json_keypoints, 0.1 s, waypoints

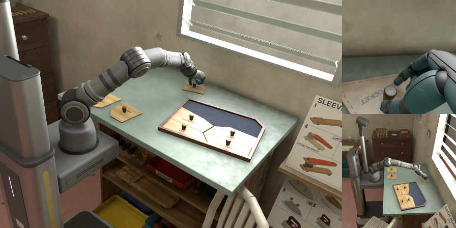R 675 -114 895, 32 36 -88, 74 -67 -1, 16, tips 13 19 104, 13 60 105, 5 37 62. Base. Camera -580 -838 1588, 71 48 -52, 60 -80 8
{"arm": {"points": [636.2, -157.4, 999.7, 661.3, -102.0, 894.7, 688.2, -126.5, 894.5], "thumb": [12.8, 19.3, 104.3], "index": [12.9, 60.1, 105.2], "middle": [5.2, 36.7, 62.2]}, "base": [0.0, 0.0, 0.000]}

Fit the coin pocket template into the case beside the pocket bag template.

{"arm": {"points": [637.9, -156.3, 995.3, 665.8, -102.6, 890.7, 687.8, -122.2, 890.6], "thumb": [12.8, 24.4, 104.3], "index": [13.0, 54.9, 105.2], "middle": [5.2, 36.7, 62.4]}, "base": [0.5, -0.4, 0.000]}
